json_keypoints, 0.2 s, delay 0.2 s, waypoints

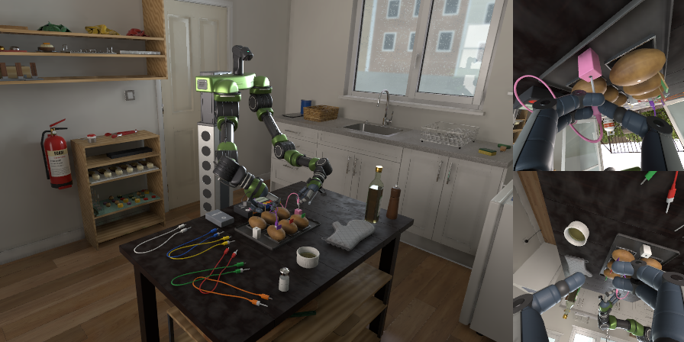R 528 -725 992, 28 44 -85, -96 10 -26, 34, tips 0 -26 129, 12 25 131, -12 25 131. L 528 -297 853, -49 -46 -75, 49 -85 20, 0, tips 0 8 129, 12 -1 127, -12 -13 131. Base. Camera 954 -1832 1549, -38 87 -32, 91 40 2
{"right": {"points": [494.6, -778.6, 1094.7, 553.5, -728.0, 999.4, 502.1, -722.8, 985.4], "thumb": [0.0, -25.9, 129.1], "index": [11.5, 24.7, 130.5], "middle": [-11.5, 24.9, 130.7]}, "left": {"points": [586.8, -242.0, 942.2, 533.3, -305.2, 854.7, 523.6, -288.2, 850.7], "thumb": [0.0, 8.0, 129.5], "index": [11.5, -1.4, 127.3], "middle": [-11.5, -12.5, 131.2]}, "base": [0.0, 0.0, 0.000]}

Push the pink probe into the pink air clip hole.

{"right": {"points": [494.8, -779.1, 1094.0, 553.6, -728.6, 998.6, 502.4, -723.4, 984.8], "thumb": [0.0, -25.2, 129.0], "index": [11.5, 24.2, 130.5], "middle": [-11.5, 26.6, 130.5]}, "left": {"points": [585.0, -243.8, 936.8, 531.5, -306.0, 848.6, 521.8, -289.0, 844.8], "thumb": [0.0, 3.3, 127.6], "index": [11.5, 0.2, 126.0], "middle": [-11.5, 1.3, 121.4]}, "base": [-0.2, -0.4, 0.000]}
